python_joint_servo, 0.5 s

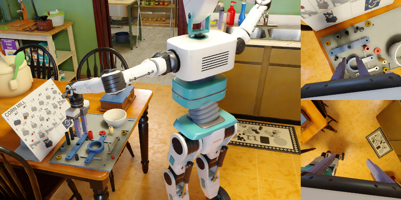R joints -9 128 32 100 -49 100 -152, 364 -355 1215, 0 0 -100, 0 -100 0, 128. L joints 75 116 -97 101 93 -68 18, 201 622 874, 0 0 -100, 56 -83 0, 38. Torso joints 391. Base. Camera -1022 916 1732, 76 -43 -49, -51 -86 -3
right.servo_j([-0.156, 2.233, 0.559, 1.749, -0.853, 1.741, -2.654])
right.gripper.move(0.128)
left.servo_j([1.302, 2.016, -1.698, 1.762, 1.622, -1.186, 0.317])
left.gripper.move(0.038)
torso.move(0.391)
base.move(0.000, 0.000, 0.000)

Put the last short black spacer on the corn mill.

right.servo_j([-0.156, 2.233, 0.559, 1.750, -0.854, 1.740, -2.654])
left.servo_j([1.353, 2.043, -1.873, 1.537, 1.696, -1.079, 0.235])
